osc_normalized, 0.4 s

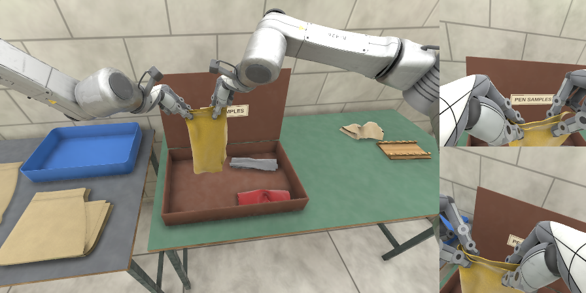R 622 -54 1187, 0 35 -94, 100 0 0, 0, tips 17 39 136, 26 54 136, 7 54 137, -11 44 68. L 619 25 1191, 9 -66 -74, -99 -14 0, 0, tips 17 -39 136, 26 -51 135, 9 -53 137, -11 -46 60. Base. Camera 135 -10 1509, 72 -9 -69, -12 -99 0

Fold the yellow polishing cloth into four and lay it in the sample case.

[-0.008, -0.026, 0.003, 0.000, 0.000, 0.000, 1.00, 0.000, 0.000, 0.000, 0.000, 0.000, 0.000, 0.000, 0.000, 0.000, 0.000, 0.000, 0.000, 0.000, 0.000, 0.000, 0.000, 0.000, 0.000, 1.00, 0.000, 0.000, 0.000, 0.000, 0.000, 0.000, 0.000, 0.000, 0.000, 0.000, 0.000, 0.000, 0.000, 0.000, 0.000]
